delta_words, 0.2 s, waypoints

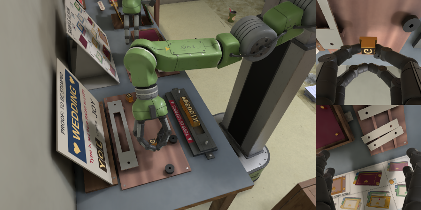R -93 484 878, 1 100 0, -2 0 -100, 126, tips 18 -74 147, 18 74 147, -18 74 147, -18 -74 147. L -3 568 383, 13 89 -43, 96 0 29, 16, tips 18 15 147, 18 -17 147, -18 -6 142, -18 5 143. Base. Camera 633, 1 72 69, 100 -1 0

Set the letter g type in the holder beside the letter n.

R right 0 L right 5 up 11 away 2 tipaway 3 cw 7 tipright 3 close 15t500489496i500517494m500503499r500496499 B500500500
